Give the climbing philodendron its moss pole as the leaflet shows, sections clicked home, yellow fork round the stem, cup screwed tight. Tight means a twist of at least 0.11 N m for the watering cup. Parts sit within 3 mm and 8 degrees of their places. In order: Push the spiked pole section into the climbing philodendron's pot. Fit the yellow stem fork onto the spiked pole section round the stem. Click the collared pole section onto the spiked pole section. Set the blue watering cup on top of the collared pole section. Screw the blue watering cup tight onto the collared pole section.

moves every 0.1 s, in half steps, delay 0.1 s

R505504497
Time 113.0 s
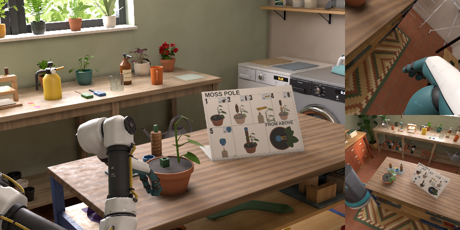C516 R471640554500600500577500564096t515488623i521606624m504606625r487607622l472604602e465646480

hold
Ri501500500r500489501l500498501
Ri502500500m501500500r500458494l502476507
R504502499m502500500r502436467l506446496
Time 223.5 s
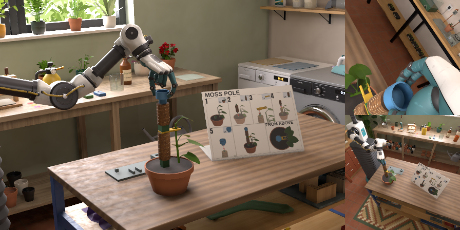C516 R489602679500600500588500452042t516518624i524574625m506574626r489542556l478542551e406601673

R506502505499584498500
R508502504499564498500t500506499i499497499m500497499
R508502504499536498500t500501500i500501500m500501500
R508502504498496501500t500498500i500503500m500502500
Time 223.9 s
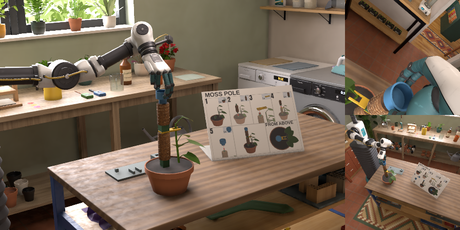C516 R489602679501600499550499414043t515517624i524574625m506574626r489542556l478542551e406585682

R505502504498458501500t500496500i500505500m500505500
R502504503498434501500t500495500i500505500m500507500r500499502l500499501
R502504506498416501500m500505500r501497503l501498505
R505502507500402503500t500499500r500499506l500499503
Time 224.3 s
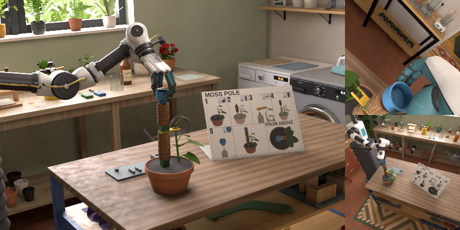C516 R489602679501600499581499441054t516512624i524580625m506581626r490541558l478541553e406597677

R505500507500392503500r500499504l501498505
R503500505500392500500r500500503l501499504
R503500505500390500500r500500502
R505500507501390502500r500500502
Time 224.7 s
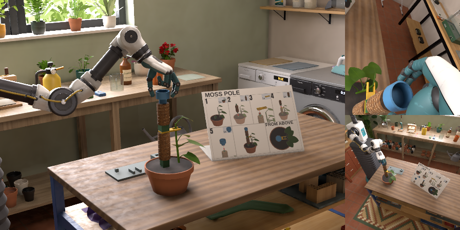C516 R489602679501600498598499517054t516512624i524580625m506581626r490540563l479539558e408605661

R505500507502390503500r500500502l500500502
R505500507502392503500r500500502
R506498505501402502500r500500502
R511498505501414502500
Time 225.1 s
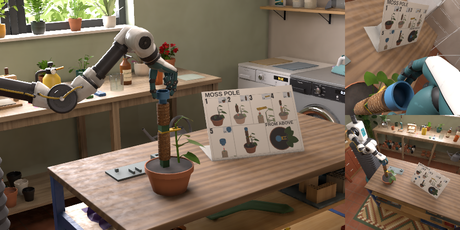C516 R488602679501600498557501582054t516512624i524580625m506581626r490540565l478539560e412595653

R511500505503430500500t499506500i499495500m500494499
R511500505503452500500
R510500503500472500500i500495500m500495500
Rt500499500i500496500m500495500
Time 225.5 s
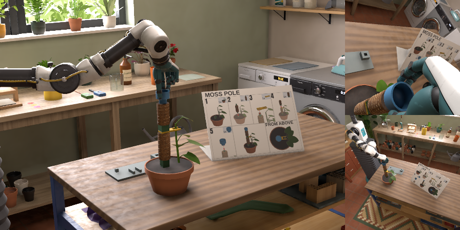C516 R489602680501600499523501597045t515516624i523576625m506576625r490540566l478539560e414582656

R511500505t500499500i500501500m500501500
Rt500504500i500499500m500499500l500500499
Rt501510499i500497500m500497499r500501498l501500497
R512500504501512502500t501512499i500494500m500495499r500500497
R511502505501536502500
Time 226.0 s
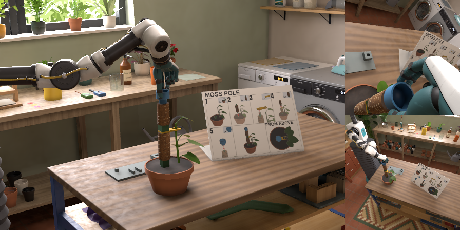C516 R489602680501600499522501598043t515518624i524576625m506576625r490540565l479539558e414581656

R508502504500560500500t501511499i499493499m500493499r500500497l501500497
R505502504499578498500t500512498r500500497
R503502505502588499500
R503502505502594499500i499493499r500500497l500500498
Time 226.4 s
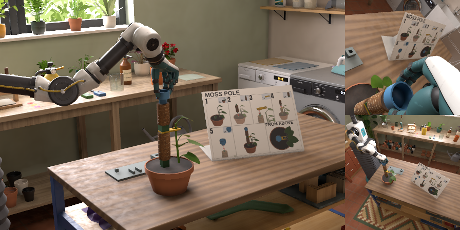C516 R489602680501600498564501577042t515518624i524575626m507575626r490540561l479539555e411599653

R505502504500598500500
R505502504500600500500t502511498m499493498r500501497l500500498
R505502504502600499500
R504504502500600500500
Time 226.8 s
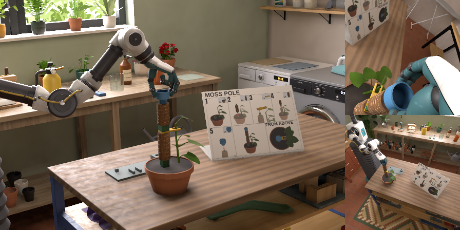C516 R489602680501600499597500525042t514518624i524575626m507575626r490540559l479539553e408604660

R504502502500600500500t501512498r500501499l500501499
R504502502499600498500
R505502504497596500500
R505502504498590501500r499501499l500501499
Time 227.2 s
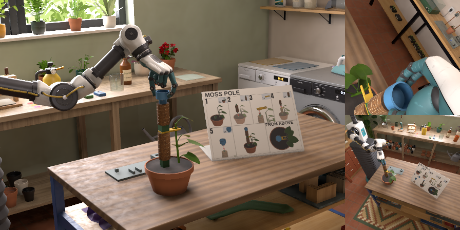C516 R489602679501600500589499454042t516518624i524575626m506574625r490541557l479540552e406600674

R508502504499580498500t500510499i499495499m500495499
R508500504499554498500t500504500i500498500m500498500r500501500
Rt500499500i500501500m500501500r501499501l500499501
R508502504500482500500t500497500i500503500m500503500
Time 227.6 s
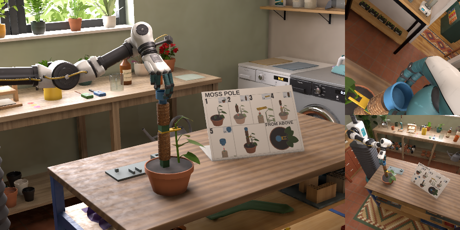C516 R489602679501600499550499413043t515517625i524575626m506575626r490542557l478541551e406583682

R505502504498448501500t500496500i500505500m500505500
R502504503498428501500t500496500i500506500m500506500r499500503l500500502
R502502506498414501500t500497500i500504500r499499504l501500503
R505502507498404501500t500499500
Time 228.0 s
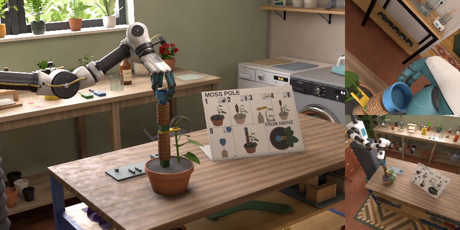C516 R489602679501600499579499439053t515513625i524580626m506580626r490541559l478540553e406598676

R505502507500398503500r500500502l501499505
R503500505501396502500t500501500r500500502
R503500505501396502500r500500502l500499504
R505500507501398502500r500500502
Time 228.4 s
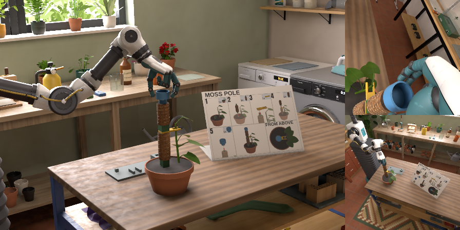C516 R489602679501600498600500509054t515512624i524581626m506581626r490540562l479539558e408605661

R505500507501398502500r500500502
R505500507501410502500t500505500i500495500m500495500r500500503
R506498505503438500500r500500502
R506500505503466500500i500495500m500495500
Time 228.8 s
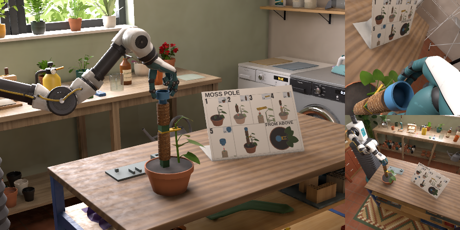C516 R488602680501600498575501567052t515513625i524580626m506581626r490540565l478539559e410600654

R507502503501486502500t500504500i500494500m500495500
R507500503t500499500i500494500m500495500
R507500503t499500500i500499500m500499500
Rt500505499i499498499m500498499r500500499
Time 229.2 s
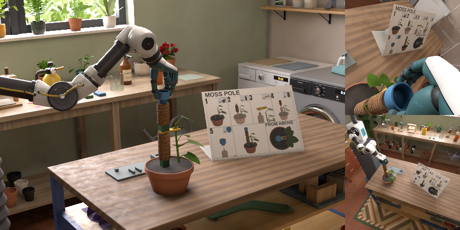C516 R489602680501600499563501578044t516516625i524574626m506575626r490540566l479539560e412597653

R506502501500512500500t500512498i499496499m500497498r500500497l501501498
R506502501500542500500t500516498i499493499m500493498
R507502503502568499500t500514498r500500497l501501497
R507502503502578499500t500514498i499491499m500491498r500500497
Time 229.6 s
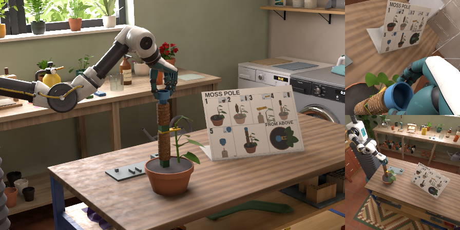C516 R489602680500600499573501569042t516518624i524575626m506575625r490540564l479539558e411599653

R505502504499578498500l500500498
R505502504499578498500i499491498r500500497l500500498
R504502502500570500500m500492498l500500498
R504502502500556500500
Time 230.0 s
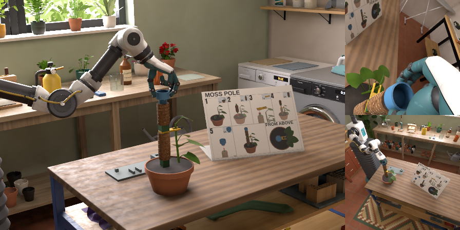C516 R489602680501600499598499519041t516518624i524574626m506574625r490540561l479540555e408605661

R504502502499542498500r500501497l500501498
R504500502499534498500
R503500500500534500500
R504502502500534500500i499493499r500501499l500501498
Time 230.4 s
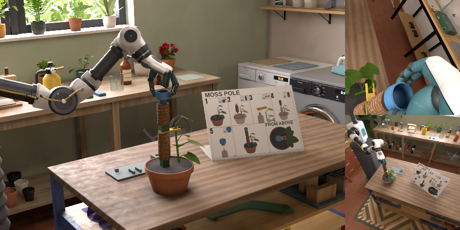C516 R489602680501600499599499484041t515518624i524574625m507574625r490541558l478541553e406604668

R504502502499534498500
R504500502499534498500
R503502500500534500500t503515498r499501499
R503502500500536500500
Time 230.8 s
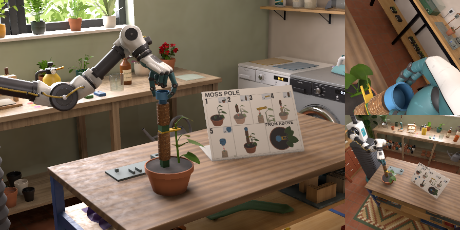C516 R489602680501600499590499457041t513518624i524573625m507575626r490542557l478542551e406600674

R504502502498530501500
R504502502498516501500
Rt505516497r500501500
hold
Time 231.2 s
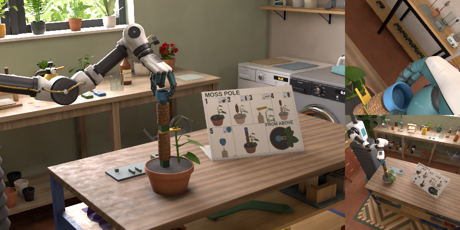C516 R489602679501600499582499443041t513517625i525573625m507574625r490542556l478542551e406597676

hold
R503502505500510500500t506515497
R503502505500518500500
R505502504500514500500
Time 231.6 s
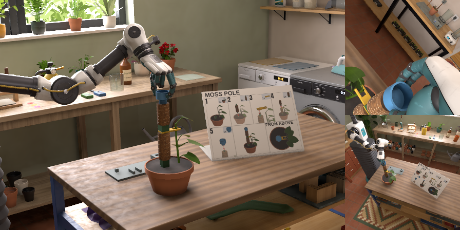C516 R489602679501600499579499438041t514518624i525573625m507574625r490543556l478542551e406596677

hold
Rt507516497m499494498
hold
Rt505512499i498495499m499495499
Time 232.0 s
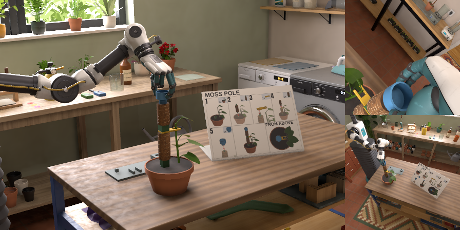C516 R489602679501600499577499437041t515517624i525573625m506573625r490543556l478542551e406596678

R503502505500498500500t501504500i499498500m500499500
R503500505500496500500t499499500i500501500m501501500
R505500504498496501500t499497500i500503500m501503500
R505494504t500500499i500501500m501501500
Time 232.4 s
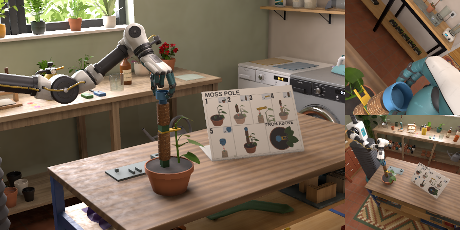C516 R489602679500600499579499439045t514515624i525575626m506575625r490543556l478542551e406596677

R503476505500504500500t500498500i500502500m500503500
R501458509500508497500t500492500i500510500m500510500r500499502l500499501
R491456516501506487500t501483500i500516500m500516500r500500504l501497503
R477464523503502476500t501488500r500499505l500499504
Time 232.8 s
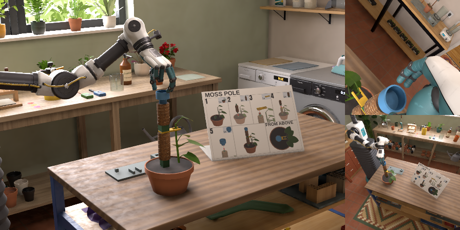C516 R488594680504600499577496436062t514507625i525584626m507584625r490542558l478540552e406593679

R465480527505500469500t501494500i499507500r500499503l501499503
R460492526507500468500r500497504l500501504
R456498524508502465500t500501500r500498504l501499504
R452498522508502465500l501499504
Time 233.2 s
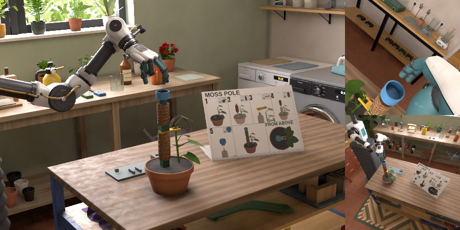C516 R481591684525597503575483436076t515501624i524592626m507592625r490540562l478540556e402604680

R449502521506500467500r500500502
R449504521507498468500r500500502l500500501
R448504519509498467500
R447502515510498469500
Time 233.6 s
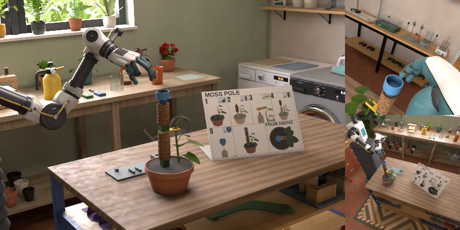C516 R469590689552585509567466434075t515502624i524591626m507592625r490540566l479539559e389624681

R450502516507500475500
R459500514505500482500
R478500510
R495502506500500497500
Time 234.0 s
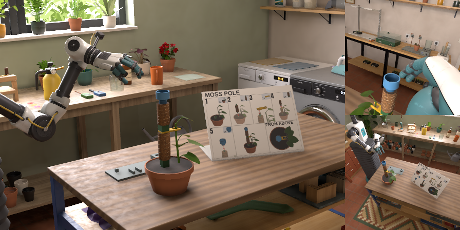C516 R461590691563577513563459433075t515502624i524591626m507592625r490540566l479539559e380631683

hold
hold
hold
hold
R500502507
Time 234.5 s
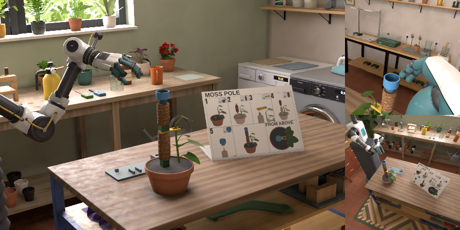C516 R461590691563576513562459433075t515502624i524591626m507592625r490540566l479539559e380632683

hold
hold
hold
hold
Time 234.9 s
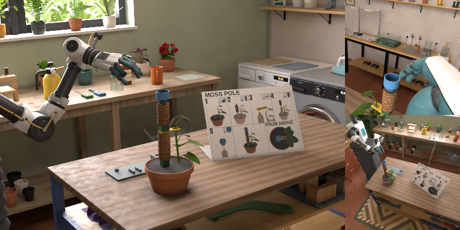C516 R461590691563576513562459433075t515502624i524591626m507592625r490540566l479539559e379632683

hold
hold
hold
hold
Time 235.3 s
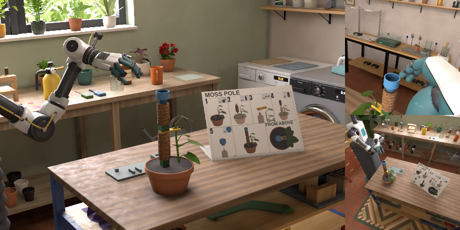C516 R461590691563576513562459433075t515502624i524591626m507592625r490540566l479539559e379632683

hold
hold
hold
hold
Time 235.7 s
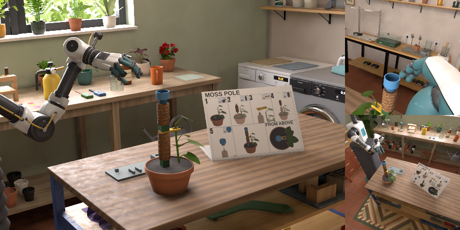C516 R461590691563576513562459433075t515502624i524591626m507592625r490540566l479539559e379632683

done
